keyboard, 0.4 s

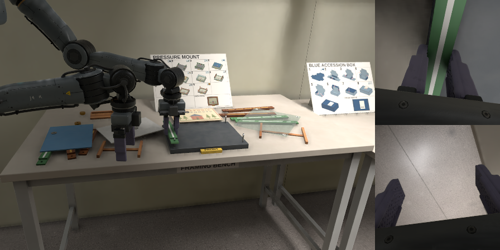R -173 387 774, 0 100 0, 5 0 100, 94. L -53 435 1034, -2 100 2, 98 2 21, 27. Base. Camera 485, 1 37 93, 100 -3 0

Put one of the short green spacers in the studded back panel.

L> a1 f15 x27
